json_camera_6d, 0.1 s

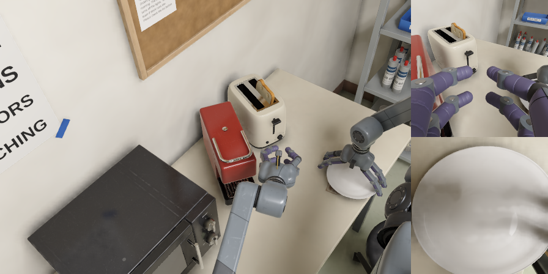R 559 155 1513, 9 65 75, 80 40 -44, 151, tips 22 -114 156, 22 116 159, -22 116 159, -22 -116 158. L 250 63 1302, 26 -42 87, 97 13 -23, 20, tips 22 19 176, 22 -20 176, -22 -20 176, -22 20 176. Camera 1301, -9 -65 -75
{"right": {"position": [0.559, 0.155, 1.513], "rotation": [0.589, -0.645, 0.487, 0.803, 0.400, -0.442], "gripper": 0.151, "thumb": [0.022, -0.114, 0.156], "index": [0.022, 0.116, 0.159], "middle": [-0.022, 0.116, 0.159], "ring": [-0.022, -0.116, 0.158]}, "left": {"position": [0.250, 0.063, 1.302], "rotation": [0.015, -0.899, -0.438, 0.966, 0.127, -0.227], "gripper": 0.020, "thumb": [0.022, 0.019, 0.176], "index": [0.022, -0.020, 0.176], "middle": [-0.022, -0.020, 0.176], "ring": [-0.022, 0.020, 0.176]}}

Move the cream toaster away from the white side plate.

{"right": {"position": [0.543, 0.147, 1.522], "rotation": [0.589, -0.646, 0.485, 0.803, 0.400, -0.442], "gripper": 0.151, "thumb": [0.022, -0.114, 0.156], "index": [0.022, 0.116, 0.159], "middle": [-0.022, 0.116, 0.159], "ring": [-0.022, -0.116, 0.159]}, "left": {"position": [0.250, 0.063, 1.301], "rotation": [0.014, -0.898, -0.439, 0.965, 0.127, -0.228], "gripper": 0.020, "thumb": [0.022, 0.019, 0.176], "index": [0.022, -0.020, 0.176], "middle": [-0.022, -0.019, 0.176], "ring": [-0.022, 0.020, 0.176]}}
